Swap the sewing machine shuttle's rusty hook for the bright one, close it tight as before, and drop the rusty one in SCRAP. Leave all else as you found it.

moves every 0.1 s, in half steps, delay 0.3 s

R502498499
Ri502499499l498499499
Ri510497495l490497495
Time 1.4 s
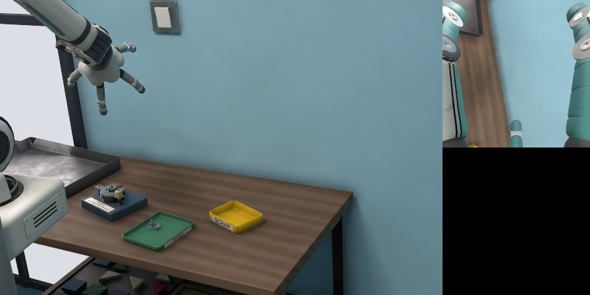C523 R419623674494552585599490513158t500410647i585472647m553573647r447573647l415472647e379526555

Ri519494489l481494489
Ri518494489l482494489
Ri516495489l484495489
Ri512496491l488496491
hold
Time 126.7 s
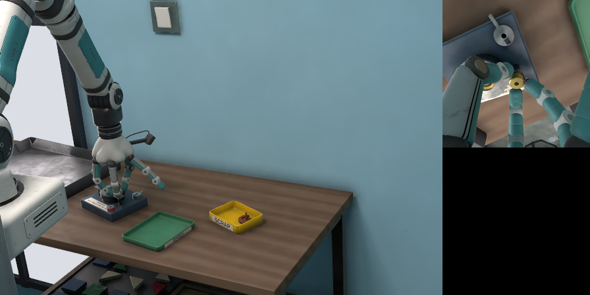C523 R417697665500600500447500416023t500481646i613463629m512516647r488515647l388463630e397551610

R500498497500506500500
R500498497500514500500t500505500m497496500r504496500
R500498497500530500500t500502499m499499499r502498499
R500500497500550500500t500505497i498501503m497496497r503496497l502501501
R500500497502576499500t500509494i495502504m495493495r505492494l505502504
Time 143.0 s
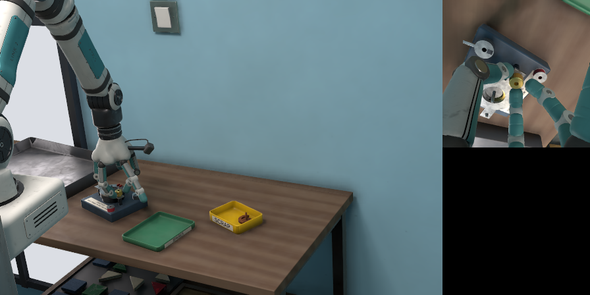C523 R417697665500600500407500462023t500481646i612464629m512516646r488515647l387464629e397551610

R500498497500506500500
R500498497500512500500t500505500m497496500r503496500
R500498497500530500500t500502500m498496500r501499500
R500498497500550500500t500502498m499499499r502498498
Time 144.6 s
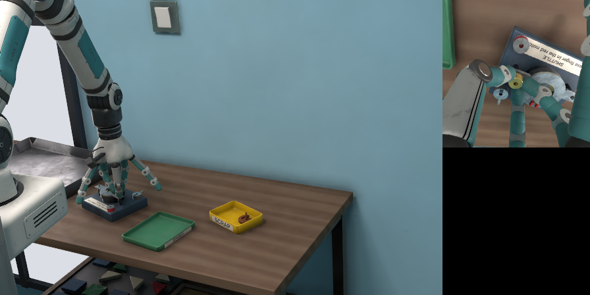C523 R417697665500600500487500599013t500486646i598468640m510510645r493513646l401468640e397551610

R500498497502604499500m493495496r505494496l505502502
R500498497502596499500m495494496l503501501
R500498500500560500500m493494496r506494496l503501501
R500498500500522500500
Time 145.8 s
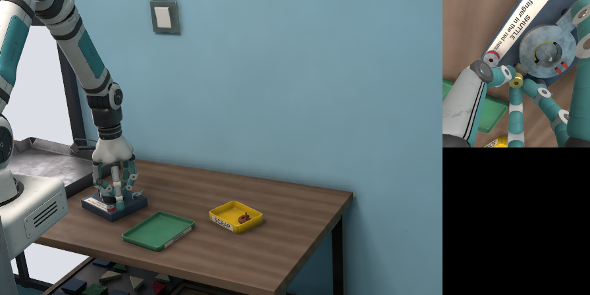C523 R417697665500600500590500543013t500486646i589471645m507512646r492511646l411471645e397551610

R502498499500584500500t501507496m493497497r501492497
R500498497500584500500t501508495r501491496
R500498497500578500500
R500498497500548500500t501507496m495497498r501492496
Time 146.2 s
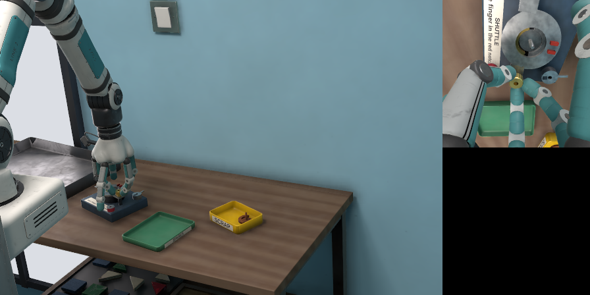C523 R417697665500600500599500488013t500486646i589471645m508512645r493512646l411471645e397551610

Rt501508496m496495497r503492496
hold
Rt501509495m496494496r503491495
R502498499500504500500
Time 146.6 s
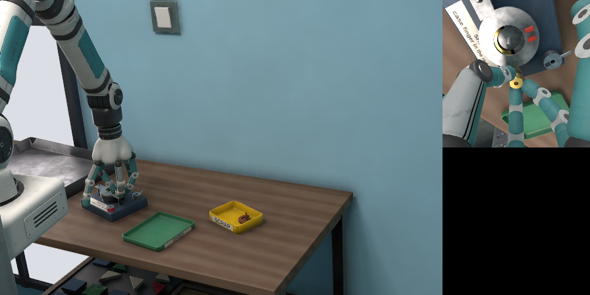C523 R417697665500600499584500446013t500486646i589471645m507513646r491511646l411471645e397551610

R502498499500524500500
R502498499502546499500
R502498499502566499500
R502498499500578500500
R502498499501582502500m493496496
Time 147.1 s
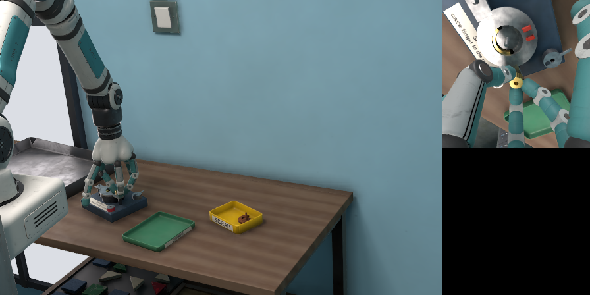C523 R417697665500600499580500440013t500486646i589471645m508512646r492511646l411471645e397551610

R500498497500582500500t501506497m494499498r502493496
R500498497500582500500
R500500497500578500500m495499498r500491496
R500498497500550500500t501507496m494498497r502491496
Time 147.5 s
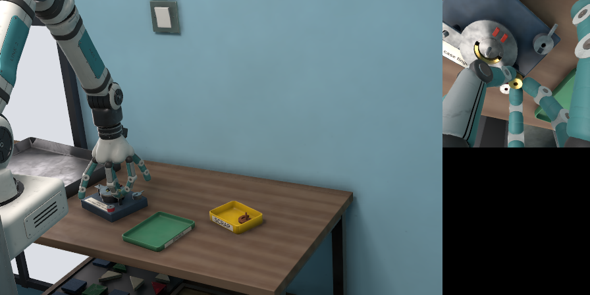C523 R417697665500600500538500407013t500486646i589471645m509511645r492512646l411471645e397551610

Rt501508496m496496497
Rr503492496
Rm495495497r505493496
Rt500507496m496496497r505495496
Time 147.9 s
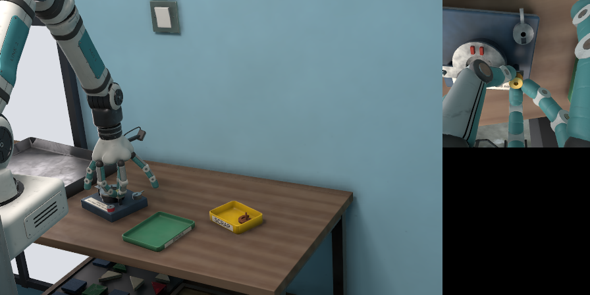C523 R417697665500600500487500401013t500486646i589471645m508513646r491511646l411471645e397551610

Rt500502499m499499499r502498499
R502498496500498500500t500499500m500501500r499500500
R502498496500494500500m500501500r499500500
R502500499500488500500t500499500m500501500r499501500
R502500499500470500500m501501500
R500498497500450500500t500498500m502502500r499502500
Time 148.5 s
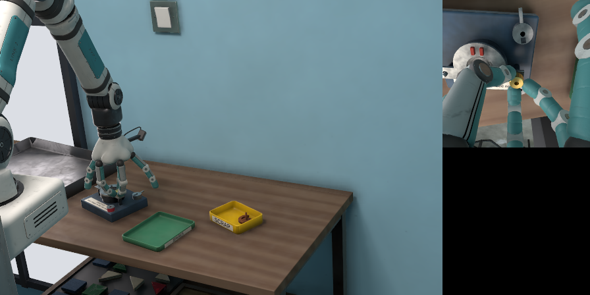C523 R417697665500600499487499401015t500485646i589471645m509513646r489510646l411471645e397551610

R500498497501424502500m501501500
R500498497501404502500
R502498499500396500500i509497495r500502500l491497495
R502498499502396499500t500499500i516495491m501500500r501502500l487496492
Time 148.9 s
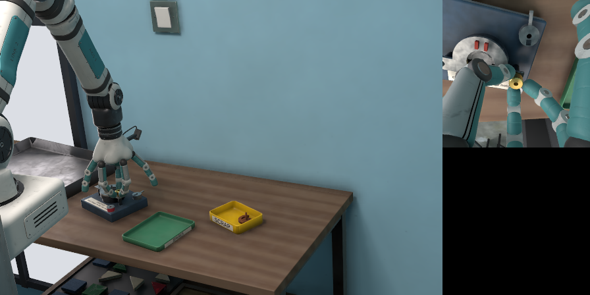C523 R417697665500600499509499400018t500484646i589471645m509514646r488512647l411471645e397551610

R500498497500396500500i516495490r501502500l487496492
R500498497500394500500t500499500i514495490r501502500l488496492
R502498499501394502500i510497492l491497494
R502498499501394502500l493497494
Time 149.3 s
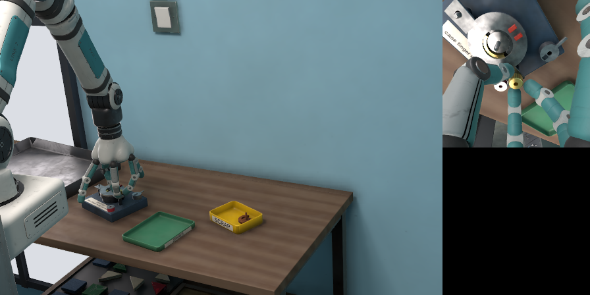C523 R417697665500600500574500433020t500482646i596469641m510515646r488514646l404469641e397551610

R500498497500394500500l494498495
R500498497500394500500i502499498
R500498497500394500500
R502498499500396500500
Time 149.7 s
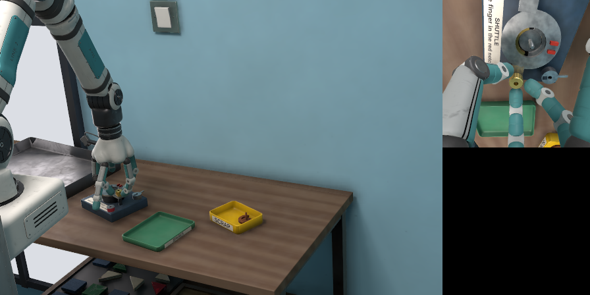C523 R417697665500600500600500506022t500481646i611464631m510515646r489515646l392465633e397551610

R502498499500396500500
R502500499500394500500
R500500497500394500500
R500498497500394500500
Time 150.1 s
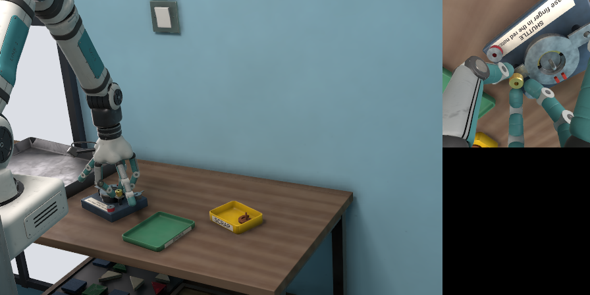C523 R417697665500600500567500575022t500481646i613463629m511515646r489515646l388464629e397551610

R500498497500394500500
R500498497500394500500
R502498499500396500500
R502498499500396500500
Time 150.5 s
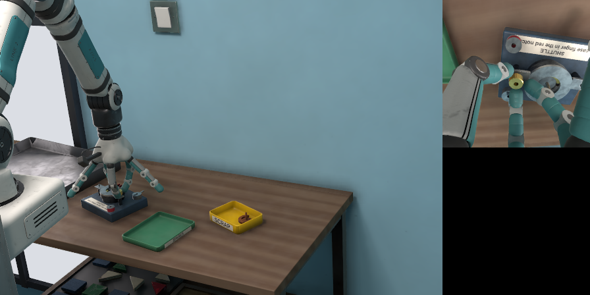C523 R417697665500600500494500600022t500481646i613463629m511515646r489515646l388464629e397551610

R500498497500394500500
R500498497500394500500
R500498497500400500500
R502498499500434500500
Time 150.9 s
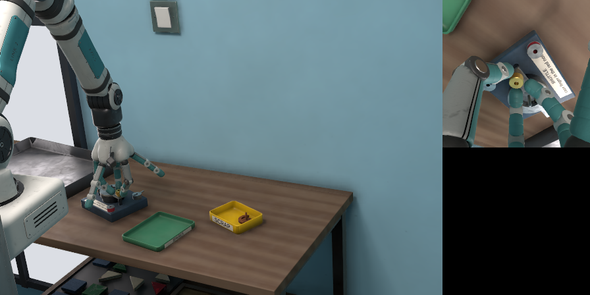C523 R417697665500600500425500566022t500481646i613463629m511515646r489515646l388464629e397551610

R502498499500474500500
hold
hold
Rt500501500r501499500
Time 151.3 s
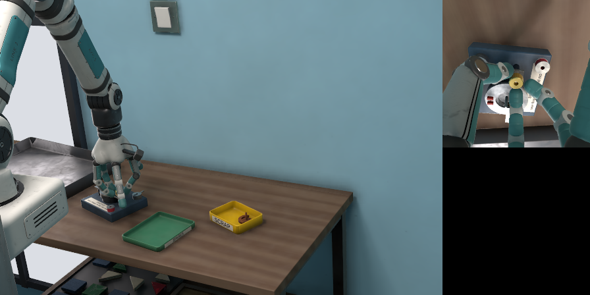C523 R417697665500600500400500505022t500481646i613463629m511515646r489515646l388464629e397551610

R502498496501504502500t500504500m498497500r503496500
R502498496501508502500
R500498497500512500500t500504500r503496500
R500498497500530500500t500504500m498496500r500500499
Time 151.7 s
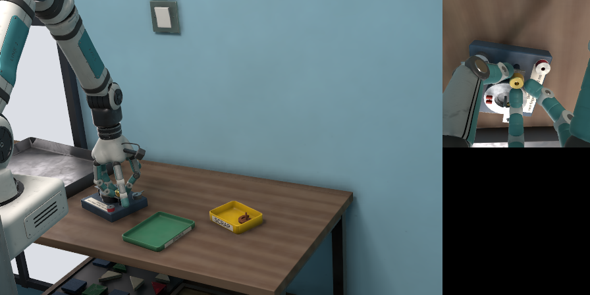C523 R417697666500600500400500503021t500482646i613463629m510515646r489515647l388464629e397551610

R502498499500550500500t500503498i499501501m499498499r502497498
R502500499500574500500t500506496i496502504m497496497r504495496l505501504
R500500497500592500500t500509494i494502505m494494495r506491495l506502505
R500498497500600500500i494502505m493494495l506502505
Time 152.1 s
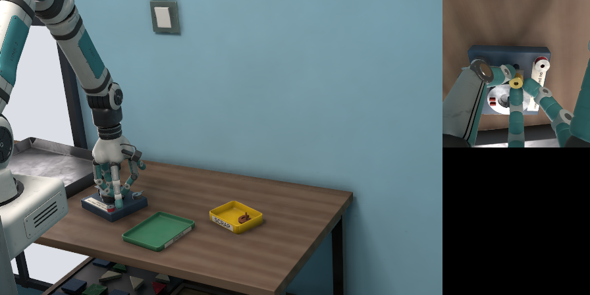C523 R417697665500600500402500520015t500485647i613463629m509512647r491513647l388464629e397551610

R502498499500602500500t500509495i494502505m492495495l506502505
R502498499500602500500i494502505r502490496l506502505
R502498499502602499500i494502505m492497496r501489495l506502504
R502498499502602499500i494502504m491498496r500489495l506502504
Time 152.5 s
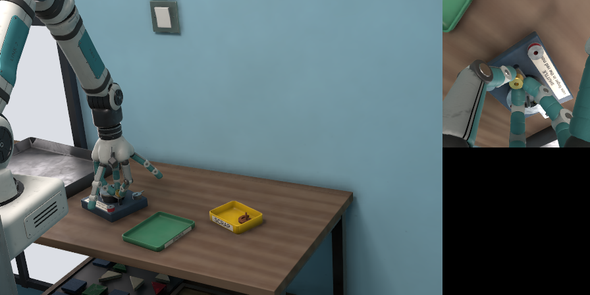C523 R417697665500600500436500577013t500486646i607465634m510510646r494514646l393465634e397551610

R502498499500602500500l506502504
R503498497500602500500m492498497r498488495l507502504
R503498497500602500500i496501502l507502504
R502498499501602502500t501508495i495502503m494497497r499490496l506502503
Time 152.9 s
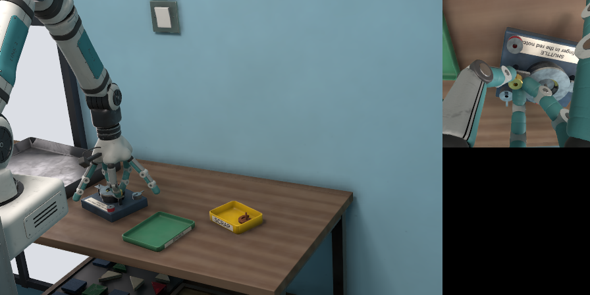C523 R417697665500600500507500600013t500486646i600468640m510510645r495514646l400468639e397551610

R500498497501596502500t501509495i494502503m494495496r503492496l505502503
R500498497500562500500t501509495l504501502
R502498499t501508496i496501502m493496497r504495497
Rt501506496i496501502m494497497r503495497
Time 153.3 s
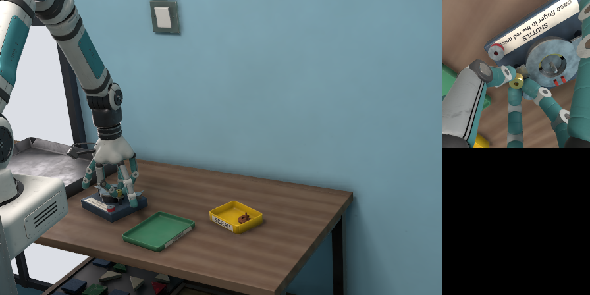C523 R417697665500600500573500568013t500486646i595469642m509512646r489510646l408470644e397551610

hold
R500498497500504500500t501506497m496497498r503496498
R500498497500524500500
R500498497500546500500
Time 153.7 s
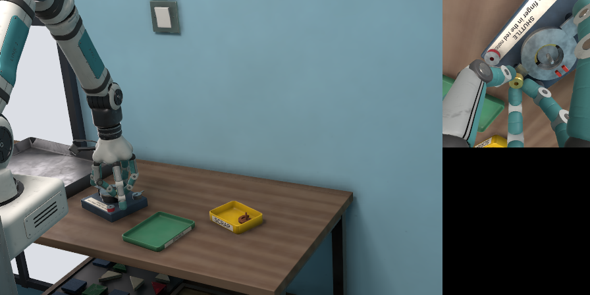C523 R417697665500600500585500553013t500486646i590471645m508513646r490511646l411471645e397551610

R502498499502564499500m497496497
R502498499500576500500
R502498499500582500500
R500500497500584500500t500507496m495495497r503494497
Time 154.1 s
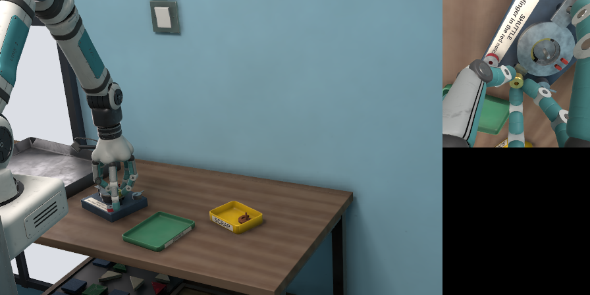C523 R417697665500600500595500532014t500486646i589471645m508513646r491512646l411471645e397551610

R500498497502582499500t501509495m495495497r503492496
R500498497500576500500
R500498497500548500500t501506497m494498498r500492497
R502498496500518500500
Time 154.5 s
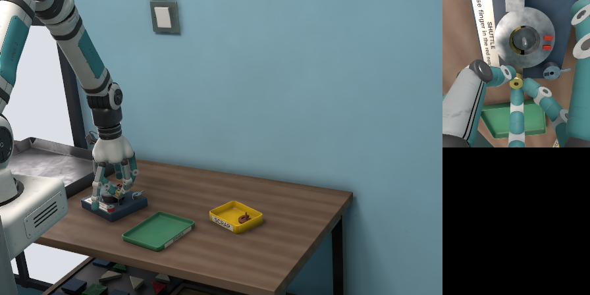C523 R417697665500600500596500472013t500486646i589471645m509511646r492513647l411471645e397551610

Rt501506497
Rt501506497m495497497
Rt500505498m497497498r501495498
Rt500502499m499499499r501498499
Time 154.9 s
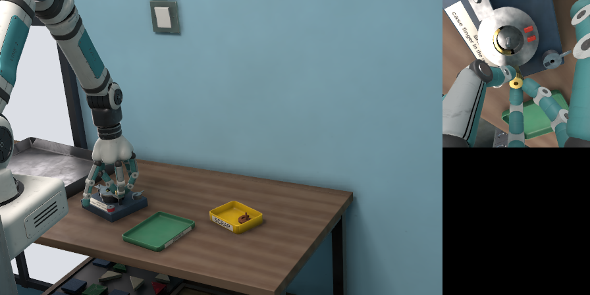C523 R417697665500600499584499446013t500485646i589471645m508512646r491512647l411471645e397551610

Rt500499500m501500500r500501500
Rm501501500
Rr499501500
Rt500499500m501501500r499501500
Rt500498500m501502500r498502500
Rt500498499
Ri503499499l497499499
Rt500499500i513496493m501501500r499501500l487496493
Ri518494489l487496492
Rt500499501i516495489l488496492
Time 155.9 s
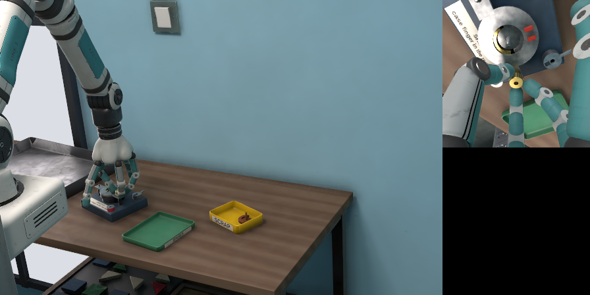C523 R417697665500600499584499446019t500482646i589471645m510514646r490514647l411471645e397551610

Ri512496491l490497492
Ri507498494m501500501l490497492
R500496497i504499496l492498493
R500484497i503499497
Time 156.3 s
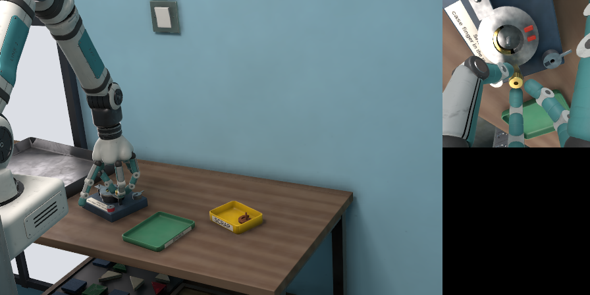C523 R417697665500600499584499446022t500481646i605466636m510515646r489515647l398467638e397551610

R502470499
R502466499
R500472497
R500484497
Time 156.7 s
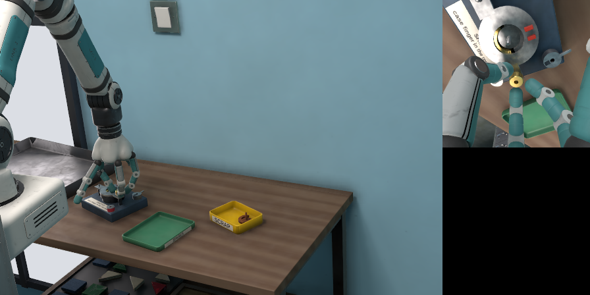C523 R417696665500600499584500446023t500481647i611464631m511515647r489515647l389464630e397550609

hold
hold
hold
Rm500501500r500501500
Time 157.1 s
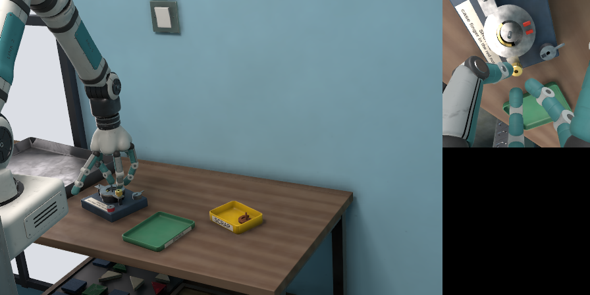C523 R417690665500600500584500446023t500481647i612463629m511515647r489515647l388464629e396547606

Rt500490503m506509503r494509503
Rt500467508m519527507r480527507
Rt500447504m532543504r468544504
Rt500445497m533545498r467546498
Rt500459493m525535493r475535493
